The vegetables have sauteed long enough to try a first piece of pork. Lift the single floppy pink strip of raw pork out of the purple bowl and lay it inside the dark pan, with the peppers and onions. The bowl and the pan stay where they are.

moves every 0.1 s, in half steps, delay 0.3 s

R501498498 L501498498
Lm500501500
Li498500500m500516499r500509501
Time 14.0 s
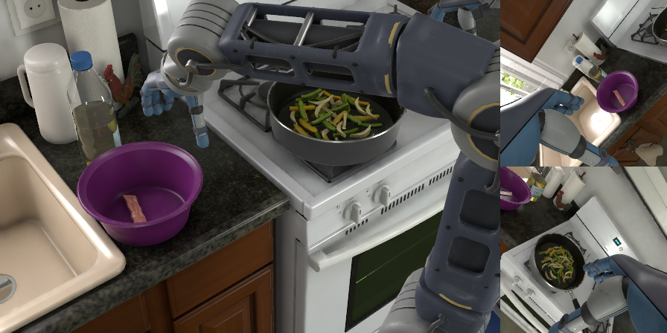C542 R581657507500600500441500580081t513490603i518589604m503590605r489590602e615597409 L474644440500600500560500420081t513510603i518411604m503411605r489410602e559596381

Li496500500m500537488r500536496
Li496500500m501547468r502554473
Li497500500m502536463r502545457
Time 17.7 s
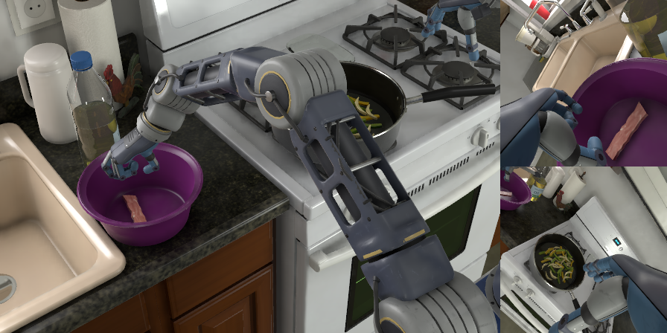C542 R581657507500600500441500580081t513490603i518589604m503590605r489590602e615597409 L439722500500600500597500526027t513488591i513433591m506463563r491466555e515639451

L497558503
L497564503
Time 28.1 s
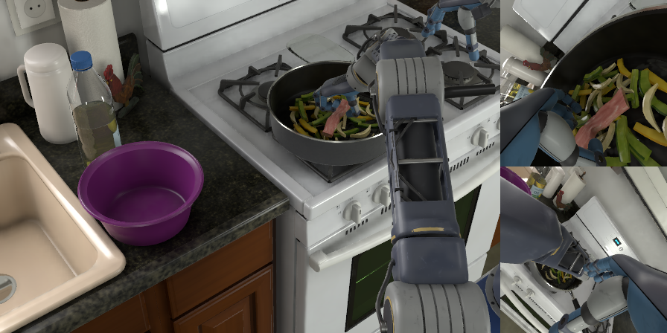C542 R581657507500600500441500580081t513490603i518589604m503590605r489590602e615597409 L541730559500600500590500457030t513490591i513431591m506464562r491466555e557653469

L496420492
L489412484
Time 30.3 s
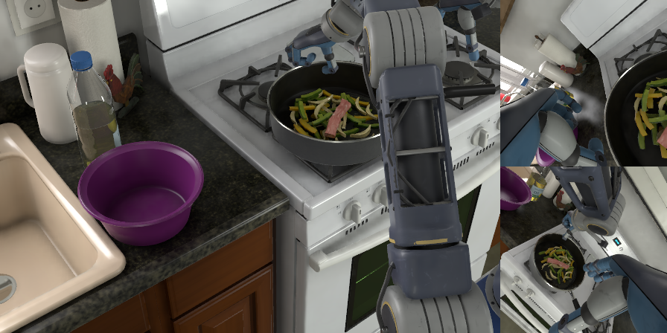C542 R581657507500600500441500580081t513490603i518589604m503590605r489590602e615597409 L525691541500600500590500457030t513490591i513431591m506464562r491466555e548622449

hold
hold
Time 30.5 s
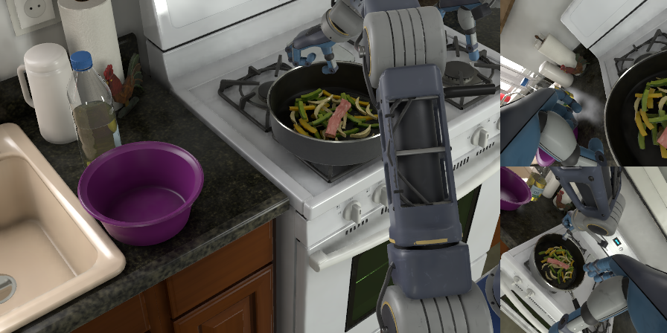C542 R581657507500600500441500580081t513490603i518589604m503590605r489590602e615597409 L525691541500600500590500457030t513490591i513431591m506464562r491466555e548622449

hold
hold
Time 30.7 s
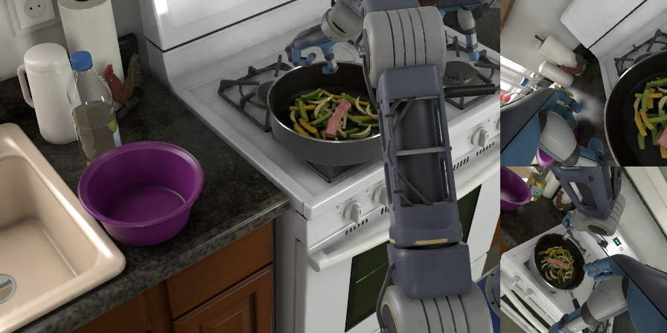C542 R581657507500600500441500580081t513490603i518589604m503590605r489590602e615597409 L525691541500600500590500457030t513490591i513431591m506464562r491466555e548622449

hold
hold
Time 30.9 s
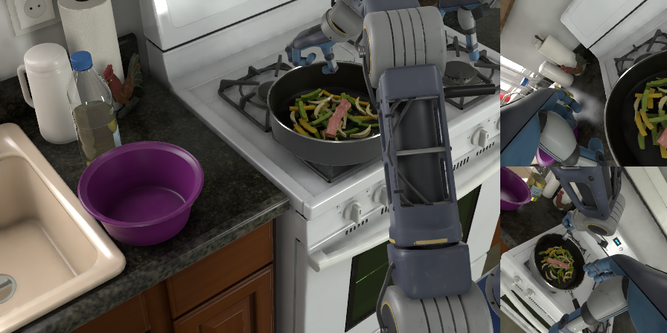C542 R581657507500600500441500580081t513490603i518589604m503590605r489590602e615597409 L525691541500600500590500457030t513490591i513431591m506464562r491466555e548622449

done
